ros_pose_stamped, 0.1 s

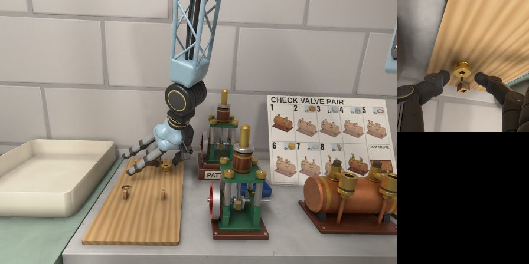R 599 632 48, 34 37 -87, -69 72 3, 42, tips 0 -34 176, 30 121 161, 0 31 178, -30 124 157. Base. Camera -63 310 376, 91 29 -29, 32 -95 4
pose: {position: {x: 0.5995, y: 0.6320, z: 0.0476}, orientation: {x: -0.359, y: 0.897, z: 0.110, w: 0.235}}
gripper: {position: 0.0417}
thumb: {thumb_x: 0.0000, thumb_y: -0.0343, thumb_z: 0.1759}
index: {index_x: 0.0303, index_y: 0.1206, index_z: 0.1606}
middle: {middle_x: 0.0000, middle_y: 0.0307, middle_z: 0.1779}
ring: {ring_x: -0.0303, ring_y: 0.1244, ring_z: 0.1573}
base: {forward: 0.0000, left: 0.0000, turn_left: 0.000}

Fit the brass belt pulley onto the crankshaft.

pose: {position: {x: 0.5994, y: 0.6325, z: 0.0354}, orientation: {x: -0.359, y: 0.896, z: 0.110, w: 0.236}}
gripper: {position: 0.0260}
thumb: {thumb_x: 0.0000, thumb_y: -0.0256, thumb_z: 0.1759}
index: {index_x: 0.0303, index_y: 0.1243, index_z: 0.1570}
middle: {middle_x: 0.0000, middle_y: 0.0215, middle_z: 0.1779}
ring: {ring_x: -0.0303, ring_y: 0.1243, ring_z: 0.1575}
base: {forward: -0.0001, left: 0.0000, turn_left: 0.000}
